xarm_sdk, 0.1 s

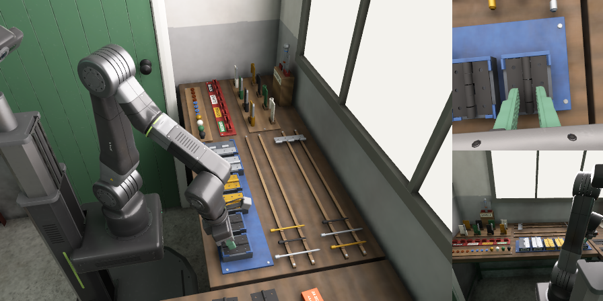R 383 -257 51, 29 0 -96, 0 -100 0, 21. Base. Camera 279 -835 881, 13 76 -64, 98 -18 -2
arm.set_servo_cartesian([382.8, -256.9, 50.6, -180.0, -16.9, -0.2])
arm.set_gripper_position(165)
base.move(0.0, 0.0, 0.0)

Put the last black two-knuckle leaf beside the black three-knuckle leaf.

arm.set_servo_cartesian([396.8, -237.9, 64.0, -179.7, -16.2, -0.3])
base.move(0.0, 0.2, 0.0)
